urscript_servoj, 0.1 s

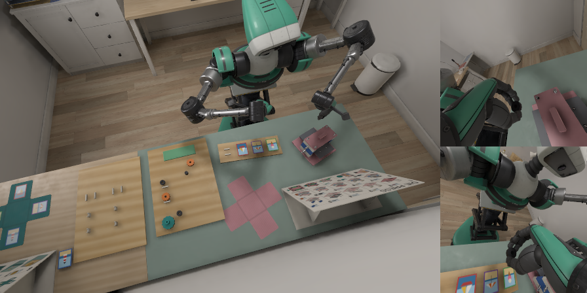R joints 101 41 -59 97 134 -112 -69, 396 -123 204, 0 0 -100, -81 59 0, 16, tips 14 32 124, 25 62 125, 6 64 125, -10 43 56, -22 42 51. L joints 153 26 -129 98 127 -113 170, 444 193 173, 1 0 -100, 50 -87 1, 17, tips 15 -30 124, 24 -63 125, 6 -61 125, -10 -43 56, -22 -42 51. Torso joints 173. Base. Camera 891 -374 1021, -43 6 -90, 22 97 -4
servoj([1.7653, 0.7170, -1.0273, 1.6956, 2.3312, -1.9567, -1.1992]) # right
rq_move(212) # right
set_thumb([0.014, 0.032, 0.124]) # right
set_index([0.025, 0.062, 0.125]) # right
set_middle([0.006, 0.064, 0.125]) # right
set_ring([-0.010, 0.043, 0.056]) # right
set_little([-0.022, 0.042, 0.051]) # right
servoj([2.6769, 0.4552, -2.2515, 1.7065, 2.2164, -1.9756, 2.9665]) # left
rq_move(210) # left
set_thumb([0.015, -0.030, 0.124]) # left
set_index([0.024, -0.063, 0.125]) # left
set_middle([0.006, -0.061, 0.125]) # left
set_ring([-0.010, -0.043, 0.056]) # left
set_little([-0.022, -0.042, 0.051]) # left
set_torso([0.173])
set_base([0.000, 0.000, 0.0000])

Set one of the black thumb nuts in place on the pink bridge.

servoj([1.7618, 0.7265, -1.0238, 1.6995, 2.3334, -1.9578, -1.2045]) # right
rq_move(252) # right
set_thumb([0.016, 0.053, 0.117]) # right
set_index([0.022, 0.052, 0.121]) # right
set_middle([0.006, 0.053, 0.120]) # right
set_little([-0.021, 0.042, 0.051]) # right
servoj([2.6758, 0.4460, -2.2484, 1.7026, 2.2210, -1.9777, 2.9713]) # left
rq_move(251) # left
set_thumb([0.017, -0.046, 0.120]) # left
set_index([0.022, -0.054, 0.122]) # left
set_middle([0.006, -0.054, 0.122]) # left
set_little([-0.021, -0.042, 0.051]) # left
set_base([0.000, 0.022, 0.0097])
